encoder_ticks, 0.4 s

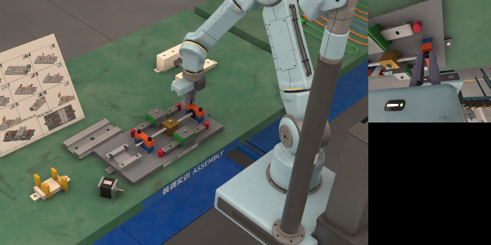R joints 22 30 32 123 -38 39 -160, 474 22 81, 0 1 -100, -1 -100 -1, 10. Torso joints 526. Base. Camera -554 1141 1217, 53 -56 -63, -70 -71 4
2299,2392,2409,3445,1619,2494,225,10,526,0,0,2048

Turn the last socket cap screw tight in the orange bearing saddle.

2263,2381,2363,3449,1661,2477,383,0,526,0,0,2048
